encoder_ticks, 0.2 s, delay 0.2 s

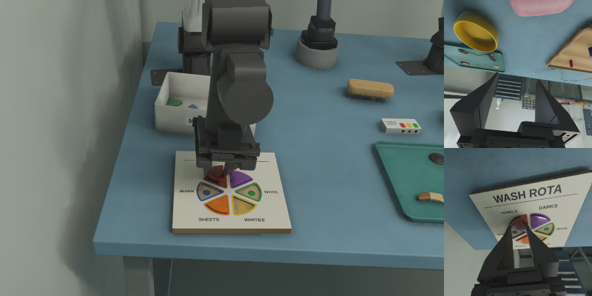R joints -1 18 104 48 95 4, 401 -319 31, 17 -9 -98, 11 99 -7, 29. L joints -11 -31 133 41 74 -21, 310 318 121, 62 -15 -77, 25 97 1, 75. Camera 897 -433 484, -76 19 -63, 19 98 7
2032,2253,3226,2597,3126,2097,29,1921,1694,3562,2514,2893,1812,75

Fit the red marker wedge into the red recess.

2026,2260,3227,2584,3114,2099,24,1921,1694,3562,2514,2893,1812,75
